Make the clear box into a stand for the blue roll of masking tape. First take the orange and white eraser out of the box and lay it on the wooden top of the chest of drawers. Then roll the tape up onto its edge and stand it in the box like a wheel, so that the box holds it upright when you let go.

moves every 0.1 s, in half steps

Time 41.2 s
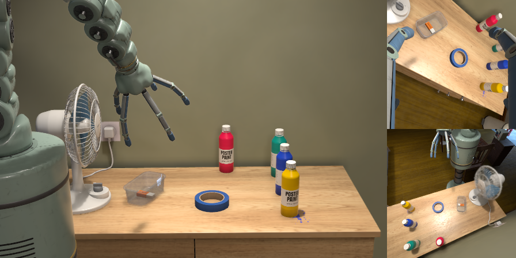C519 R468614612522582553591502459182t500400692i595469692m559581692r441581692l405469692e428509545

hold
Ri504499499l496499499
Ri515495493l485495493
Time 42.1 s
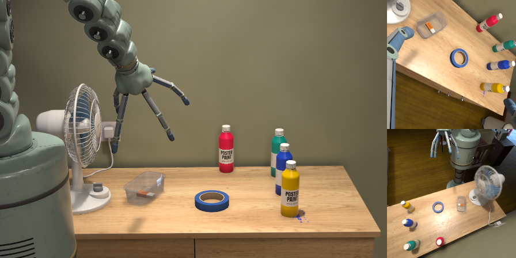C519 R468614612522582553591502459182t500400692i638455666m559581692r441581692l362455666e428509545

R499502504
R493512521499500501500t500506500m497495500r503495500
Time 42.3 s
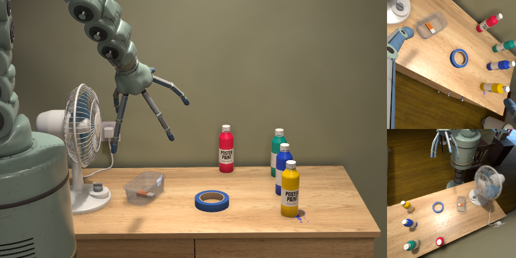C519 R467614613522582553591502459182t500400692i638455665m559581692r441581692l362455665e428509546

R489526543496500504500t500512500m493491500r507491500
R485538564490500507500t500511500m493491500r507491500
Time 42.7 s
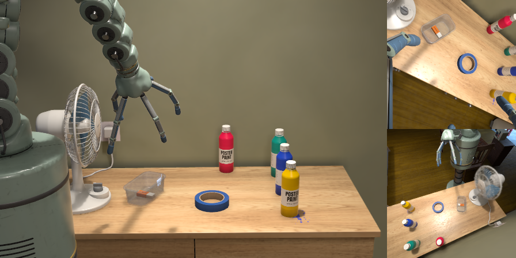C519 R463623626517587546591504459157t500415692i638455665m549568692r451568692l362455665e433510563

R479554591483500514500t500505500m494491500r506491500
R479554594482500513500t500506500m494491500r506491500
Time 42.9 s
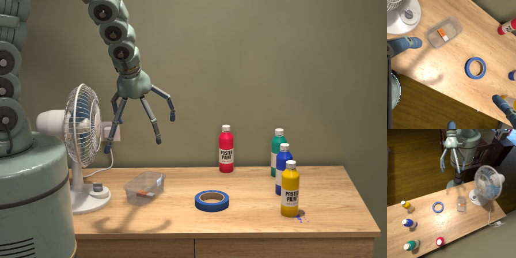C519 R461629635511591540591507459145t500418692i638455665m545562692r455562692l362455665e434512579

R479554594482502513500t500507500m494491500r506491500
R476554594482502513500t500508500m493491500r507491500
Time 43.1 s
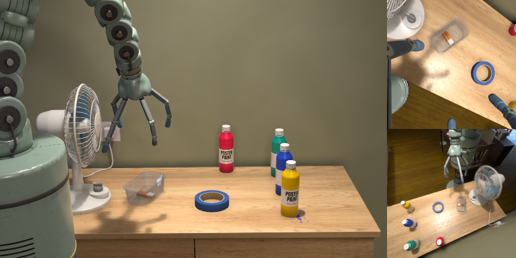C519 R458635645507594533590508458132t500423692i638455665m541556692r459556692l362455665e432515596

R480554595483500514500t500508500m493491500r507491500
R482556596483500514500t500508500m493491500r507491500
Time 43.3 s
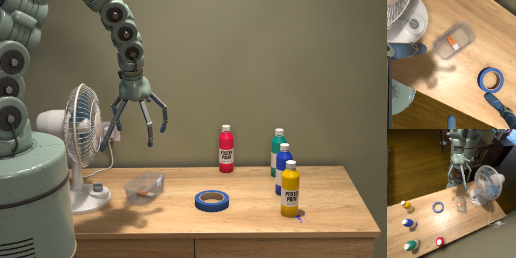C519 R455641654502597526590509458118t500429692i638455665m537550692r463550692l362455665e429521611

R480556595483500514500t500508500m493491500r507491500
R476556594485500516500t500509500m493491500r507491500
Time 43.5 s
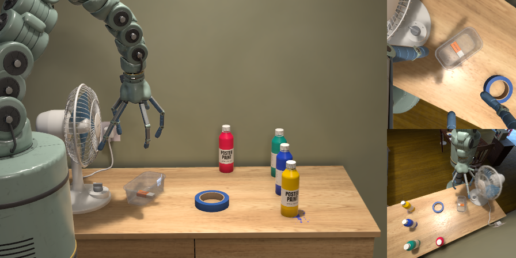C519 R452647664497598518590510457105t500434692i638455665m532544692r468544692l362455665e428529623

R477554589486500514500t500509500m493490500r507490500
R484550585487502513500t500510500m493490500r507490500e549576553
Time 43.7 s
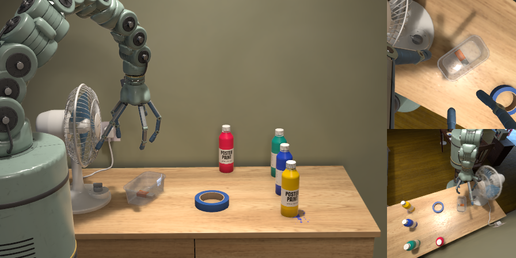C519 R448653673493599511589512456090t500441692i638455665m528538692r472538692l362455665e430539630

R486544578489502511500t500509500m494491500r506491500e550572552
R491538564493502507500t500510500m497496500r503496500e536566543
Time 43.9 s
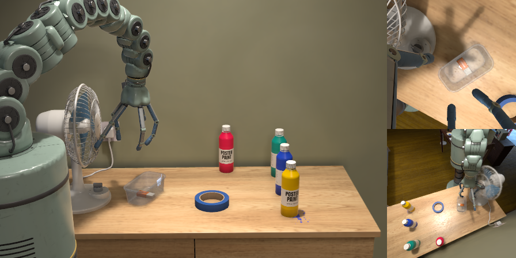C519 R446658681489599507588513455077t500447692i638455665m524533692r476533692l362455665e435547636

R495530548499500504500t500512500m498498500r502497500e520552528
R498516525t500512500
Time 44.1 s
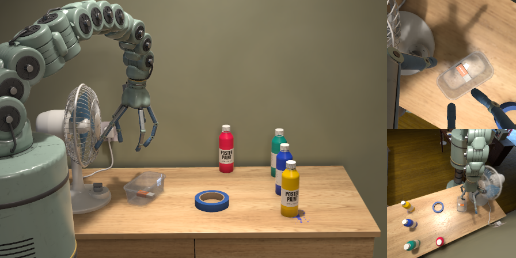C519 R445661685487599505588514455070t500455692i638455665m523532692r477532692l362455665e437553640

Rt500508498i498501502m495492498r505493498l502501502
Rt500502500i500500501m500499500r500500499l500500501
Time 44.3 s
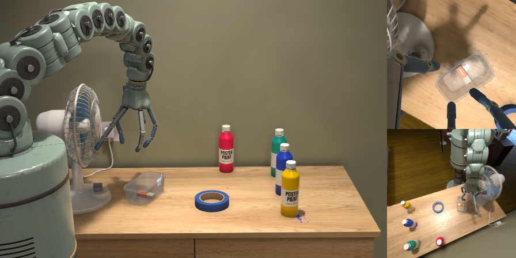C519 R445661685487599506588514455061t500460691i638455666m521528691r479528691l362455666e438554641

R503498500t500501500m501501500
Rr498503501
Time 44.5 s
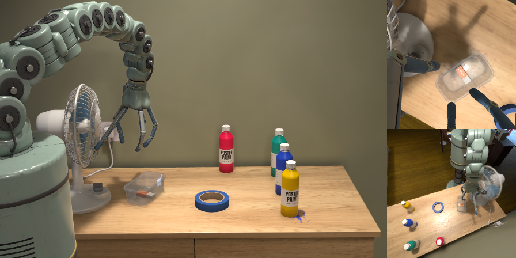C519 R446661685487599506588514455065t500460691i638455666m522531691r478531691l362455666e438554640

R501506501e500508500
R500520500i501500498e500522500
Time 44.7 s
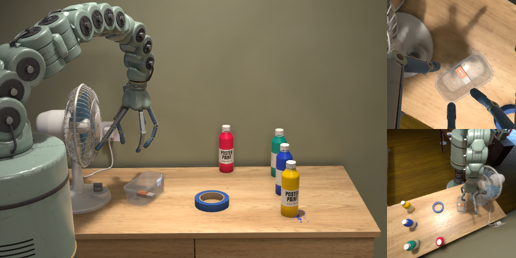C519 R446662685488599507588514455065t500461691i637456667m523531691r477531691l363455666e438554640

R500536500l499500499e500538500
R501548501i503499497e501548501
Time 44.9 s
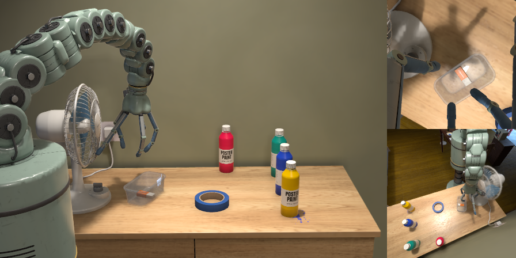C519 R446667685487599507588514455065t500461691i633457671m523531691r477531691l363456667e438558640

R500558500i503499497e501556504
R500558500i503499497l498499497e500554503
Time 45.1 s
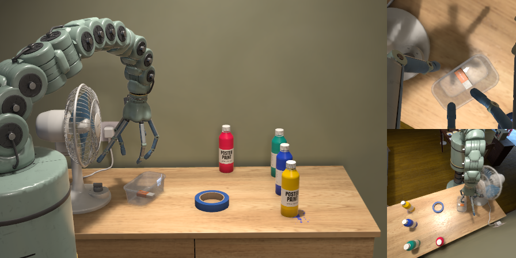C519 R446673685487599506588514455065t500461691i633457670m523531691r477531691l364456668e438564641

R500552500i505498495l497499497e501550501
R500542500i505498495l496499496e500542500
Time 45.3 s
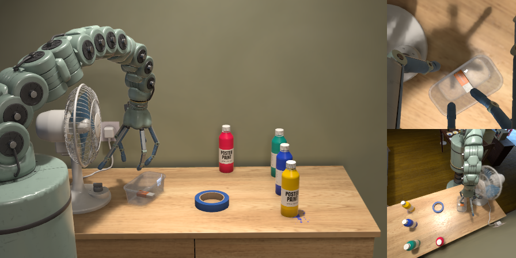C519 R446678685487599507588514455065t500461691i634456670m523531691r477531691l365456669e438570641

R500538500e500540500
R500538500i505498495e500540500
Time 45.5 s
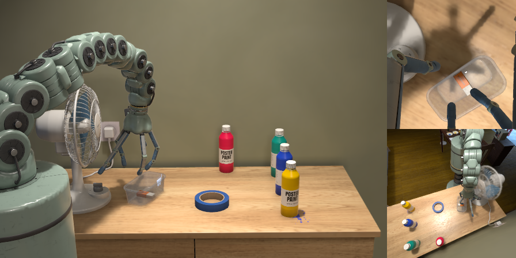C519 R446682685487599507588514455065t500461691i634456670m523531691r477531691l364456668e438574641

R500534500i505498495e500536500
R500520500e500522500
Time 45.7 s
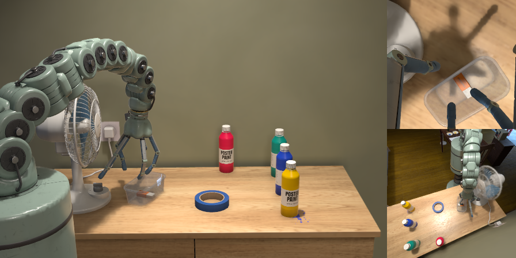C519 R446686685487599507588514455065t500461691i636456668m523531691r477531691l364456668e438578640

Ri504499496
hold
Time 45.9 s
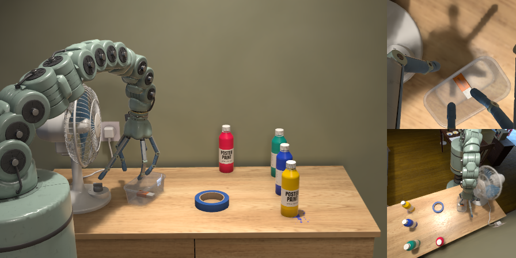C519 R446686685488599507588514455065t500461691i636456668m523531691r477531691l364456668e438579640

R500500500
hold
hold
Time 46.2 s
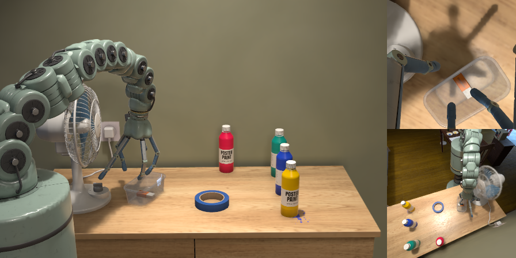C519 R446686685488599507588514455065t500461691i636456668m523531691r477531691l364456668e438579640

R500512500
R500530500
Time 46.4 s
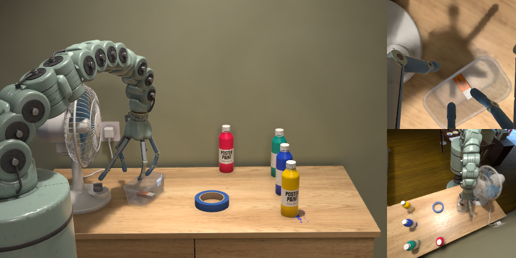C519 R446687685488599507588514455065t500461691i636456668m523531691r477531691l364456668e438579640

R501548501499502499500
R501562501
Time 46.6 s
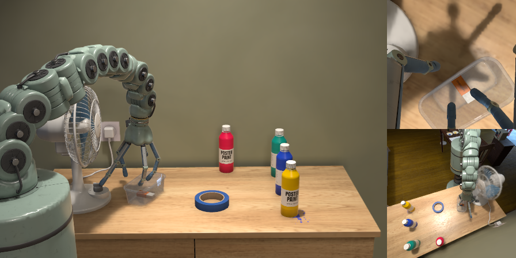C519 R446693685488599506588513454065t500461691i636456668m523531691r477531691l364456668e439583641

R499572499499500499500
R499578499499500496500
